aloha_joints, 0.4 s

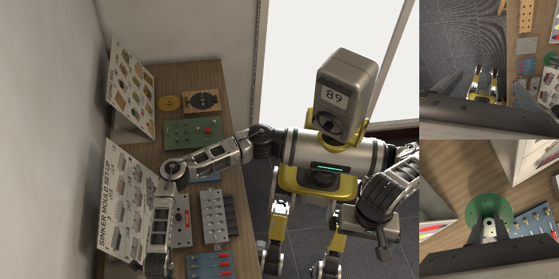R joints 85 58 -88 68 -92 87 -80, 514 -433 907, 0 0 -100, -100 0 0, 23. L joints 143 -5 -125 35 -30 115 -144, 447 40 1303, 0 0 -100, 0 -100 0, 110. Torso joints 389. Base. Camera 928 -156 2166, -63 -17 -76, -22 97 -3
[2.498, -0.083, -2.178, 0.603, -0.528, 2.016, -2.510, 1.00, 1.491, 1.005, -1.532, 1.183, -1.605, 1.525, -1.395, 0.21, 0.389, 0.000, 0.000, 0.000]

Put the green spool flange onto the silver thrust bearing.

[2.499, -0.082, -2.178, 0.605, -0.528, 2.014, -2.509, 1.00, 1.498, 1.316, -1.500, 1.716, -1.585, 1.571, -1.610, 0.00, 0.389, 0.000, 0.000, 0.000]
